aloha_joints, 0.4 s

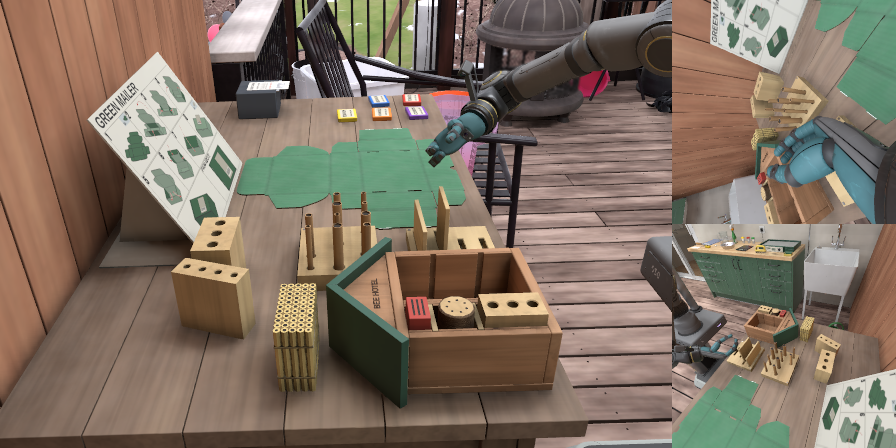R joints 9 37 -37 94 95 93 14, 540 -95 1030, 27 94 22, 68 -2 -74, 13, tips 13 27 105, 18 52 105, 4 52 105. Torso joints 483. Base. Camera 706 812 1400, 1 -87 -49, -100 1 -3
[0.150, 0.639, -0.647, 1.645, 1.658, 1.622, 0.245, 0.16, 0.013, 0.027, 0.105, 0.018, 0.052, 0.105, 0.004, 0.052, 0.105, 0.483, 0.000, 0.000, 0.000]

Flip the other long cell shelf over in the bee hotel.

[0.181, 0.693, -0.643, 1.558, 1.658, 1.638, -0.073, 0.16, 0.012, 0.027, 0.105, 0.018, 0.052, 0.105, 0.003, 0.052, 0.105, 0.483, 0.000, 0.000, 0.000]
